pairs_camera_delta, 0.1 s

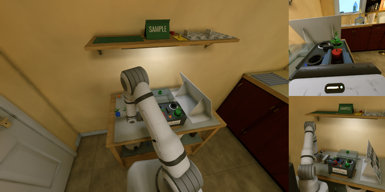R 128 136 743, 98 -7 19, 19 67 -72, 33. Base. Camera 750, 0 -74 -68

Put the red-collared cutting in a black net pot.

position x=+0 y=+4 z=+3 rotation rx=+0.0 ry=-0.1 rz=+0.1 grip=-1 | base forward=+0 left=+0 turn_left=+0.0
